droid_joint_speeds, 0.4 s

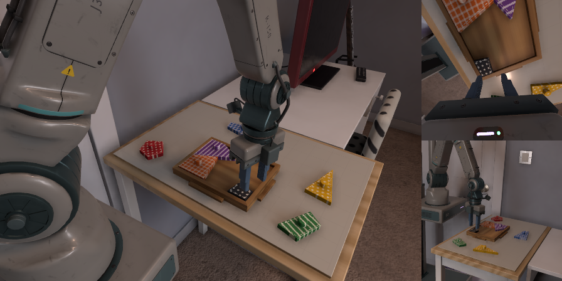R joints 41 26 16 130 -16 26 -78, 398 -171 71, 0 0 -100, 91 -41 0, 42. Torso joints 481. Camera -45 -314 501, 71 40 -58, 49 -87 0

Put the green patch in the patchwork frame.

[0.37, 0.15, -0.16, -0.33, 0.18, 0.15, 0.00, 0.61, 0.000]
